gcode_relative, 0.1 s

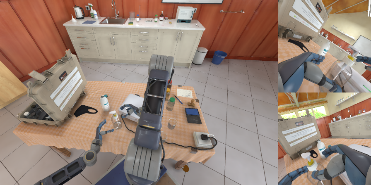R 538 -246 174, 37 84 -39, 91 -41 0, 55, tips 13 6 105, 20 73 105, 5 73 105, -8 34 55. L 558 -129 96, 7 -99 -11, -100 -7 0, 81, tips 13 10 103, 18 -89 104, 3 -89 105, -11 -90 102. Camera 125 -51 830, 54 -44 -72, -63 -77 0

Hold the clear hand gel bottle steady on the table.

T1 G91 G1 X0.0 Y0.0 Z0.0 A0.0 B0.0 C0.0 S55.2
T2 G91 G1 X0.1 Y-1.0 Z0.2
